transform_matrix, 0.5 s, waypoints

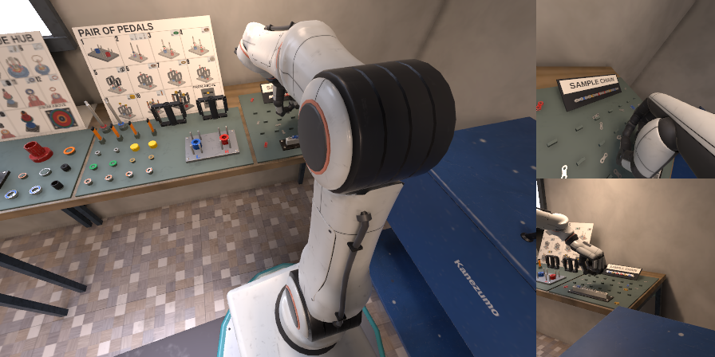R 606 -190 47, 6 -2 -100, 30 -95 3, 0, tips 25 56 154, 26 75 156, 9 61 100, -14 57 90, -30 56 80. Base. Camera 12 110 510, 59 -21 -78, -36 -93 -1
matrix: 0.954 0.295 0.058 0.606 0.297 -0.955 -0.016 -0.190 0.050 0.032 -0.998 0.047; gripper: 0.000; thumb: 0.025 0.056 0.154; index: 0.026 0.075 0.156; middle: 0.009 0.061 0.100; ring: -0.014 0.057 0.090; little: -0.030 0.056 0.080
base: 0.000 0.000 0.000

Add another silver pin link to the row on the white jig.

matrix: 0.787 0.615 0.059 0.569 0.616 -0.788 0.004 -0.225 0.049 0.033 -0.998 0.048; thumb: 0.025 0.059 0.153; index: 0.027 0.073 0.155; little: -0.029 0.056 0.080
